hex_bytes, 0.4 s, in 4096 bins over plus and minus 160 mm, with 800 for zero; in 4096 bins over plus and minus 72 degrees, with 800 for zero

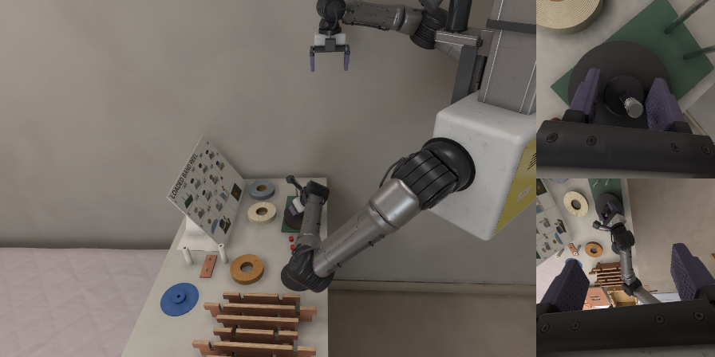R 150 413 1151, -5 100 -4, 99 5 -10, 94. L 13 915 1052, -34 77 54, 84 0 54, 53. Base. Camera 987, -7 59 81, 99 12 0

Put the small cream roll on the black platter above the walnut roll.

8008008008008008000009A283470480C8107C8709800800800
